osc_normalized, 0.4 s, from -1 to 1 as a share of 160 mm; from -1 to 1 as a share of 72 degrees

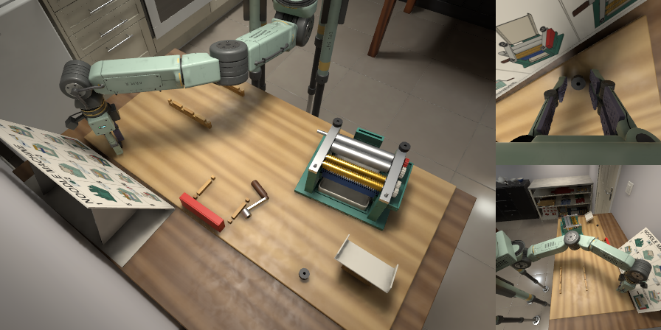R 660 -494 35, 0 0 -100, -87 -50 0, 39. Base. Camera 1196 -11 795, -54 -9 -83, -12 99 -3

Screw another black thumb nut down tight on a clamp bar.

[0.000, 0.000, 0.000, 0.000, 0.000, 0.000, 1.00, 0.000, 0.000, 0.000]
